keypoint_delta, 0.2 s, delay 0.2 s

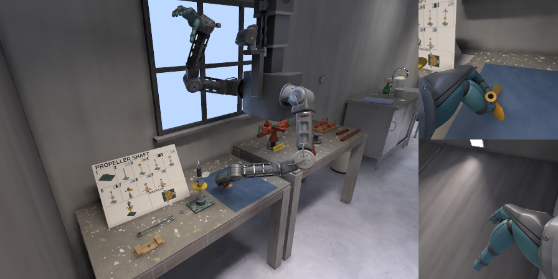R -95 -85 1048, -31 58 -76, -33 -81 -48, 96, tips 15 -12 123, 21 106 124, 4 106 125, -13 107 122. L 70 794 1220, 18 87 46, 93 0 -36, 13, tips 14 -26 124, 16 -65 126, 7 -43 68, -10 -40 60. Base. Camera 851, -1 37 93, 100 3 0

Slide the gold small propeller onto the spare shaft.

R500500500 L498426449468500514490500498t503485496i502515496m500500496r500499497 B500500500
